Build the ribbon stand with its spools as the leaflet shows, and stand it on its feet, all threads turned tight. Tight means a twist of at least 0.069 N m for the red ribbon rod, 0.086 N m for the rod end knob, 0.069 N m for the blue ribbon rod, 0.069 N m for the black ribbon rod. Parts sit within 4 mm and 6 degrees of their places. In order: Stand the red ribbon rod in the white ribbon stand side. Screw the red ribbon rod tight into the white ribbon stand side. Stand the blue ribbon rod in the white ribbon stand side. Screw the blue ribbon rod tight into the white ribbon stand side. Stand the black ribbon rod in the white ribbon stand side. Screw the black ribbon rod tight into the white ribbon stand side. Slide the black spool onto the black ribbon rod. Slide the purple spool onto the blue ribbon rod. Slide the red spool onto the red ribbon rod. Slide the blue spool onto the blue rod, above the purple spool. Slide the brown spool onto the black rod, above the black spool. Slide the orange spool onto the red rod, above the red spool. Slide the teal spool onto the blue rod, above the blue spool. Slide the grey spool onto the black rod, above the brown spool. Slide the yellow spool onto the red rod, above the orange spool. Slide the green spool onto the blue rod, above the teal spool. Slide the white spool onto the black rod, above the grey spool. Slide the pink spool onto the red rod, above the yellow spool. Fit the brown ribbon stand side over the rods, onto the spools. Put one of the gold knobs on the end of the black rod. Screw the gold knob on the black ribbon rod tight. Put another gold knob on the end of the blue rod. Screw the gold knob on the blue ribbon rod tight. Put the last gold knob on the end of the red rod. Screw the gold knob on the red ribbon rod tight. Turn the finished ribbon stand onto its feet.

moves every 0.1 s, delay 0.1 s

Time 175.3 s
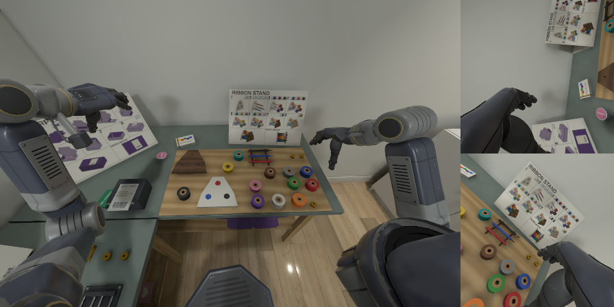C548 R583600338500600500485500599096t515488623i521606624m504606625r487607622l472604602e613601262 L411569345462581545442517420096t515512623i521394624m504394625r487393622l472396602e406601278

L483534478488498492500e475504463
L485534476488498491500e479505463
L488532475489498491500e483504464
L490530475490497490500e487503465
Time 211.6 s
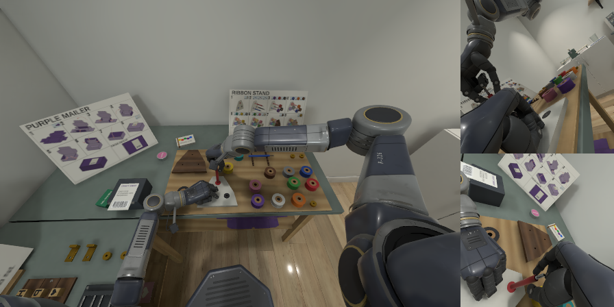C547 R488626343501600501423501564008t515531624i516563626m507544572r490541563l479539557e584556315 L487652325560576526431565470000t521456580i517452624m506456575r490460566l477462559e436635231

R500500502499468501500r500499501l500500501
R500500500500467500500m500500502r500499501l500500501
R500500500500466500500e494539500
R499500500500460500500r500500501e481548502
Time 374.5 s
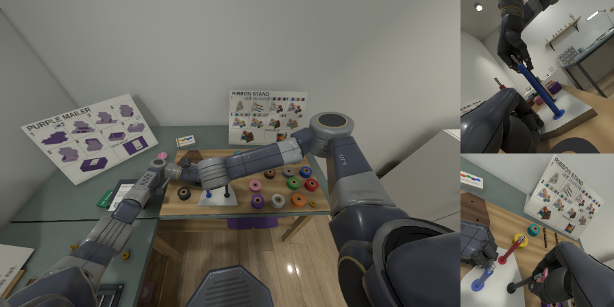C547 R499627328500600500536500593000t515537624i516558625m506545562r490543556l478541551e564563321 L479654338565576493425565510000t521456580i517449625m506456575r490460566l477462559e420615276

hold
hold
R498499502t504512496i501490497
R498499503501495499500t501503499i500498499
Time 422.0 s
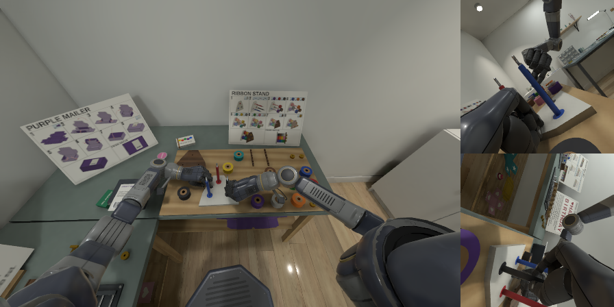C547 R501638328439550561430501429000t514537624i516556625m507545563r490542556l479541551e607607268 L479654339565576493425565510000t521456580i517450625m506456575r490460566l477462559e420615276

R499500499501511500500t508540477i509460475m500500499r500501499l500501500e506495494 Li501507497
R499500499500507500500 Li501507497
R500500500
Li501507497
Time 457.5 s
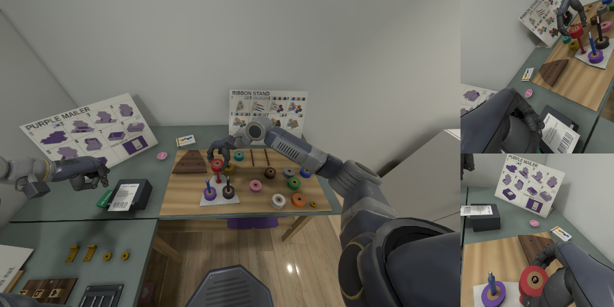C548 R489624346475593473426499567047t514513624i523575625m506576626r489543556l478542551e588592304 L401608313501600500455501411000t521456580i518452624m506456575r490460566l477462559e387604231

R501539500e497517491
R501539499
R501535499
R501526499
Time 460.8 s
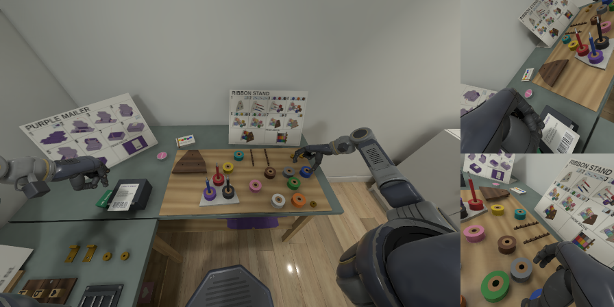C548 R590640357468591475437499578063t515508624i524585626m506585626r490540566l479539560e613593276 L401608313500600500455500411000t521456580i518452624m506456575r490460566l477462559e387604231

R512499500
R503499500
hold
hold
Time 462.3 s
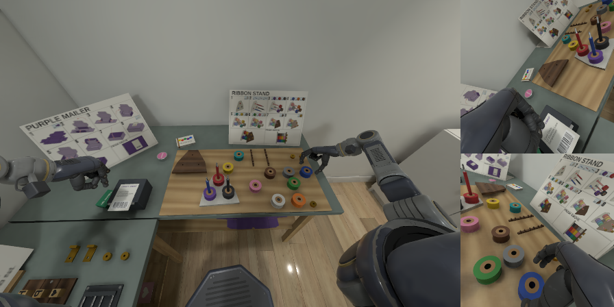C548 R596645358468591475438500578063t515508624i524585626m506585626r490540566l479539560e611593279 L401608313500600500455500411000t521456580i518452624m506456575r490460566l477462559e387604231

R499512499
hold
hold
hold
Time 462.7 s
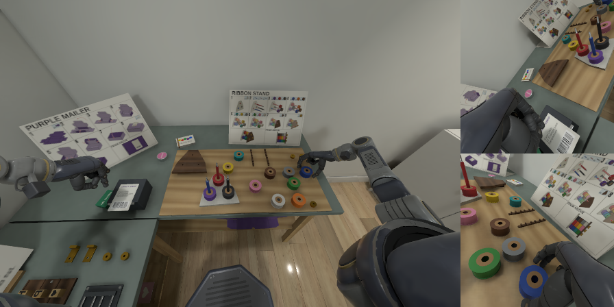C548 R596651358468591475438500578063t515508624i524585626m506585626r490540566l479539560e609595280 L401608313500600500455500411000t521456580i518452624m506456575r490460566l477462559e387604231

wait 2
R500499499500501500500t500505500i500496500m500495500
hold
Rt500505500i500496500m500494500
Rt500504500i500495500m500494500
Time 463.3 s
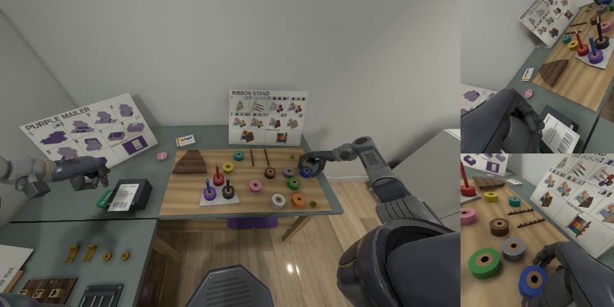C548 R596651358468591475439500579056t515511624i524582626m506582626r490540566l479539560e610595279 L401608313500600500455500411000t521456580i518452624m506456575r490460566l477462559e387604231

Rt500504500i500495500m500494500
R500497499t500499500i500494500m500497500
R499486499i500494500m500500499
R495473498500498500500t500502500i499499500m500498499e507490497
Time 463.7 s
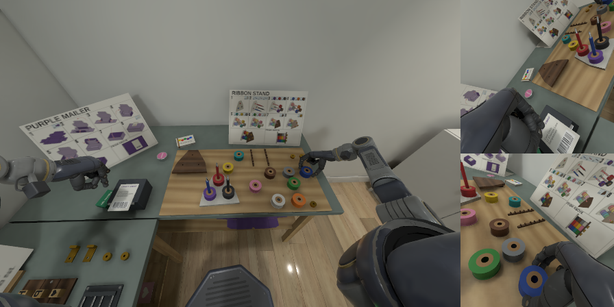C548 R596650358468591475439500579050t515512625i524576626m506577626r490540566l479539560e610595279 L401608313500600500455500411000t521456580i518452624m506456575r490460566l477462559e387604231

R477467493500492500500t500509499i499499499m500496498r500500499l500500499e507490497
R459467488500486500500t501514499i499497499m500494499r500500497l501500497e504494500
R448471487500482500500t501514499i500495499m500494499e500495505
R442476486500480500500i500494499m500493499r500500497l501501497e496497511
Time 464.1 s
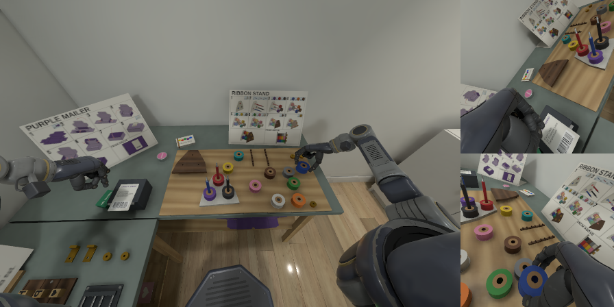C548 R584637355472592471428500569048t515514624i524576625m506576625r490540564l479539558e612592278 L401608313500600500455500411000t521456580i518452624m506456575r490460566l477462559e387604231

R440478485500480500500r500500497l501501497e493497515
R441478484500480501500e491495519
R442477484499480501500r500500497l500500498e488493523
R442477485500480500500r500500497l500500498e484493527
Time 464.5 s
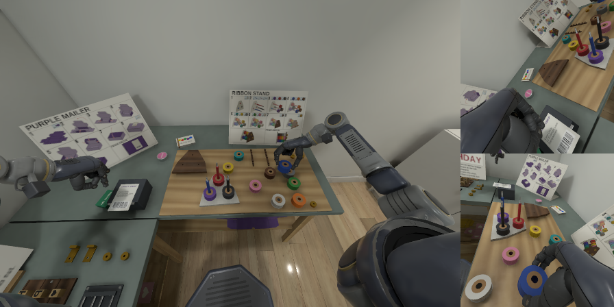C548 R561628349481592465412500547047t515514625i524576625m506576625r490540561l479540555e610590283 L401608313500600500455500411000t521456580i518452624m506456575r490460566l477462559e387604231

R441477485500480500500e480492529
R441478484500480501500r500501498l500501498e476491531
R442478484499481501500e472488533
R442478484500481500500e467486534
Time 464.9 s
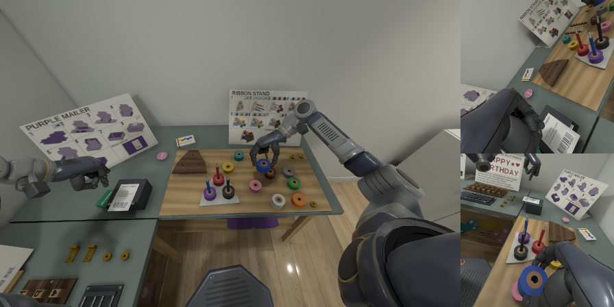C548 R532617342494591460401500514047t515514625i524576625m506576625r490541558l479540552e602586296 L401608313500600500455500411000t521456580i518452624m506456575r490460566l477462559e387604231

R442478484500480500500r499501499l500501499e461485534
R442478484500480501500e455484533
R442477484500481501500e450482530
R442478484500481500500t500512498r500501499e444481526
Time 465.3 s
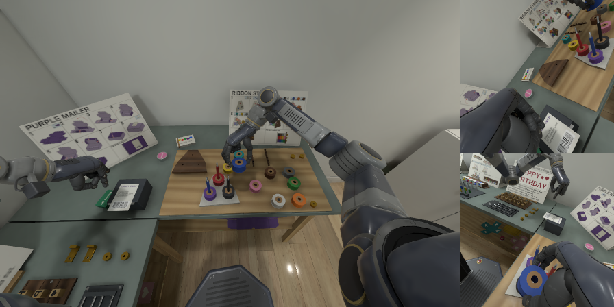C548 R507608336507591460401500483047t515514625i524576625m506576625r490542557l478541551e586579310 L401608313500600500455500411000t521456580i518452624m506456575r490460566l477462559e387604231

R444482484500481500500e441483520
R448488485500482501500e441485514
R463505489500487501500
R480521493500493500500
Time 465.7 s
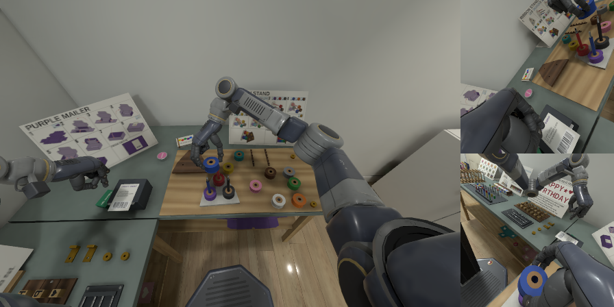C548 R486601330517591463409500459047t515514624i524576625m506576625r490542556l478541551e561572320 L401608313500600500455500411000t521456580i518452624m506456575r490460566l477462559e387604231

R493527496500497500500
R500524498
R502514499
hold
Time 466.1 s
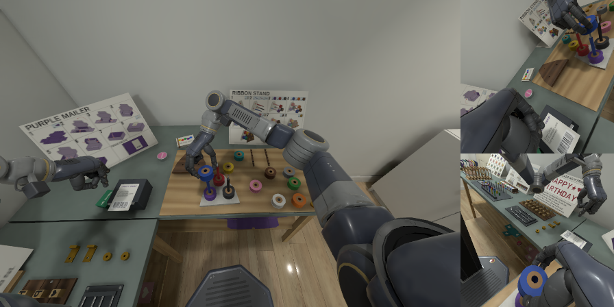C548 R480612328520591464412500453047t515514624i524576625m506576625r490542556l478541551e554576319 L401608313500600500455500411000t521456580i518452624m506456575r490460566l477462559e387604231

hold
hold
hold
hold
R502499500
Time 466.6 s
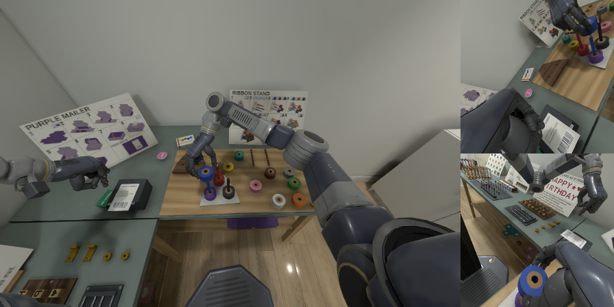C548 R480612329520591464412500453047t515514624i524576625m506576625r490542556l478541551e554576319 L401608313501600500455501411000t521456580i518452624m506456575r490460566l477462559e387604231

R503499500
hold
hold
hold
R501500497504500503500
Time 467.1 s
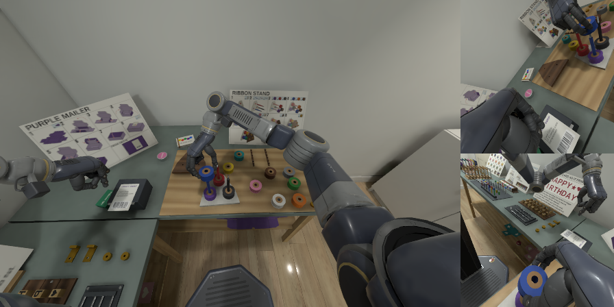C548 R480612329520591464412500453047t515514624i524576625m506576625r490542556l478541551e554576319 L401608313501600500455501411000t521456580i518452624m506456575r490460566l477462559e387604231

R502502495508500505500
R502508496507500504500
R502514498503500503500e507506498
R501515499
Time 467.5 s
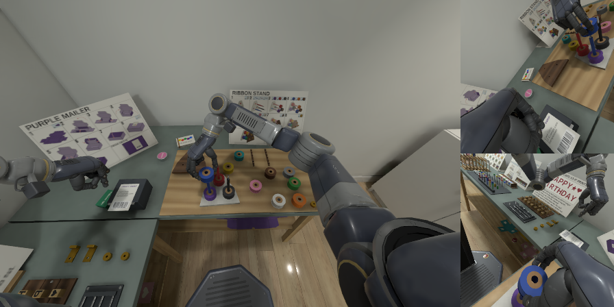C548 R480614328515595472412500453047t515514624i524576625m506576625r490542556l478541551e559578319 L401608313501600500455501411000t521456580i518452624m506456575r490460566l477462559e387604231

R501513499
R501510499
R501508499
R501504499
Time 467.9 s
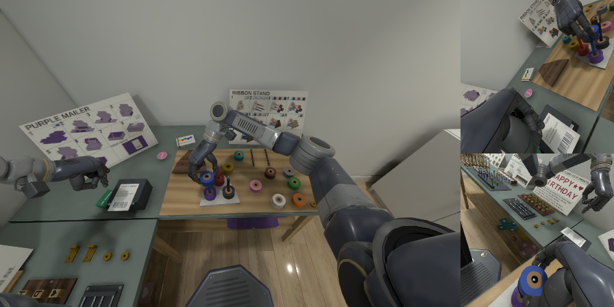C548 R480620328514595472412499453047t515514624i524576625m506576625r490542556l478541551e560581318 L401608313501600500455501411000t521456580i518452624m506456575r490460566l477462559e387604231

hold
hold
R502513499
R502528499
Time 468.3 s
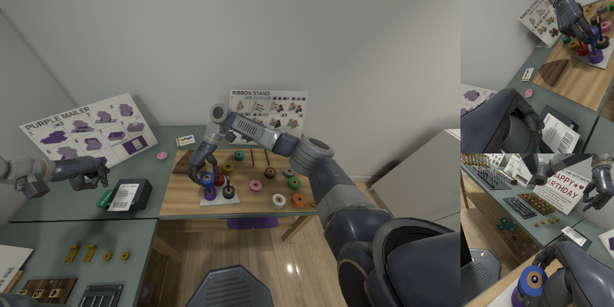C548 R480621328514595472412499453047t515514624i524576625m506576625r490542556l478541551e559582318 L401608313501600500455501411000t521456580i518452624m506456575r490460566l477462559e387604231

R501537499e498514495
R501537499501501500500
R501529499
R501518499
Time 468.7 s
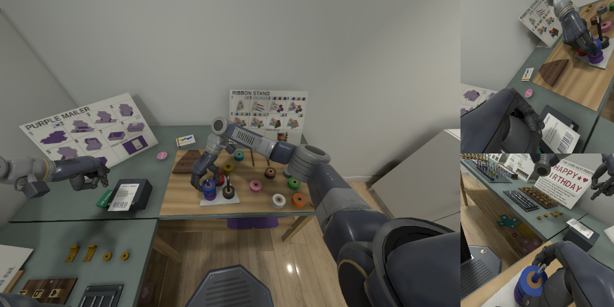C548 R480636328514595472412499453047t515514624i524576625m506576625r490542556l478541551e559588316 L401608313501600500455501411000t521456580i518452624m506456575r490460566l477462559e387604231

R501508499
Rt501512499i499495500m500492498r500501499
hold
hold
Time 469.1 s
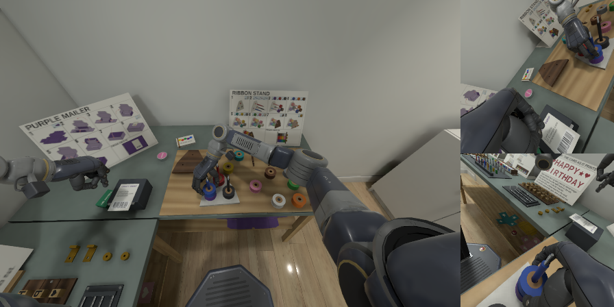C548 R480641328514595472412499453047t515514624i524576625m506576625r490543556l478541551e559590315 L401608313501600500455501411000t521456580i518452624m506456575r490460566l477462559e387604231

Rt501506499i500497499m500496499
Rt499500500i500500499m500501500r500499500
Rt500499500i500502500m500502500
R501497499t500498500i500503500m500503500
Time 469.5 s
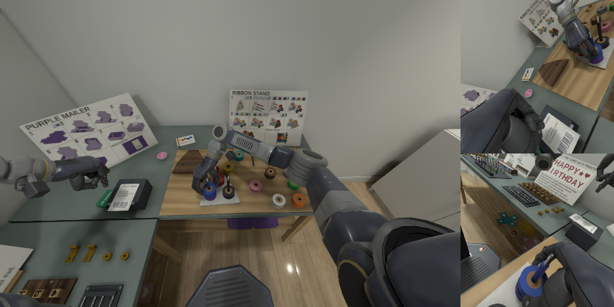C548 R480641328514595472412499453049t515512624i524577625m506577625r490543556l478541551e559590315 L401608313501600500455501411000t521456580i518452624m506456575r490460566l477462559e387604231

R501486499t500497500i500504500m500504500
R502471499t500494500i500507500m500507500r500499502l500499501
R502455500t500496500r500499504l501497503e503479507
R505444501500501500500t500499500l500498505e505472509
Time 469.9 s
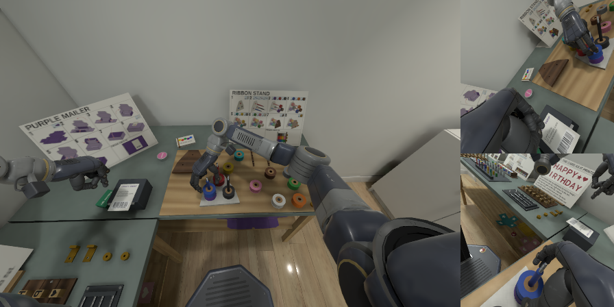C548 R480635328514595473412499453057t515509624i524581625m506581625r490542556l478541551e559588316 L401608313501600500455501411000t521456580i518452624m506456575r490460566l477462559e387604231

R517446506499506500500r500499506l500499503e516478505
R531456512498511500500l500500502e528485500
R546481518498515500500r500499504l501500502e540497492
R555506521497518500500e546509484
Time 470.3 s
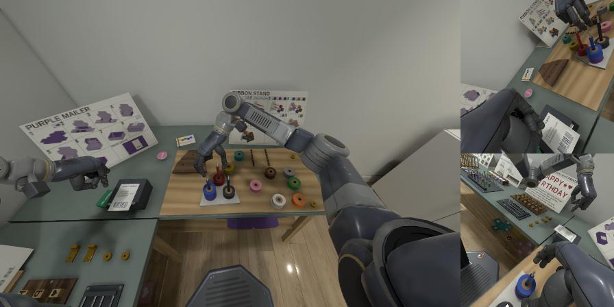C548 R487613331511595471408499461062t515508624i524585625m506585625r490540563l478539555e568578317 L401608313501600500455501411000t521456580i518452624m506456575r490460566l477462559e388604231

R557521521497519500500r500500502e543516480
R555525521497518499500l500500502e537515478
R554527521498518499500e531514478
R554527521498518499500r500500501l500500502e527514477
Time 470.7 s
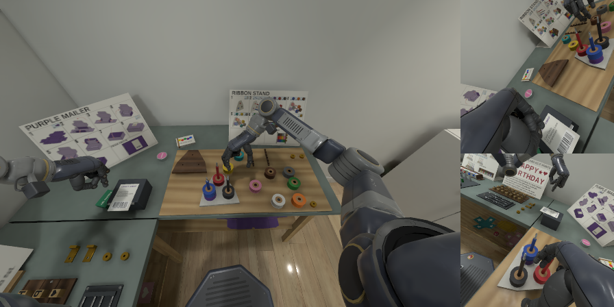C548 R511619340502594465401498488062t515508624i524585625m506585625r490540565l479539558e586584309 L401608313501600500455501411000t521456580i518452624m506456575r490460566l477462559e387604231

R555527521498518499500e523512479
R554527521498518500500e519509481
R553526521498518500500
R550524519498517499500
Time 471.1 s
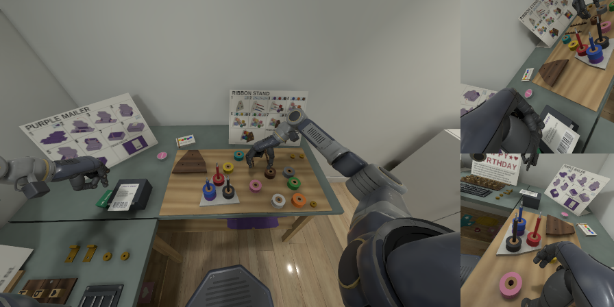C548 R537633351491592462402499520062t515508624i524585625m506585625r490540566l479539559e597589299 L401608313501600500455501411000t521456580i518452624m506456575r490460566l477462559e387604231

R538518514499513499500
R525512509499508499500
R512506504500504500500
hold
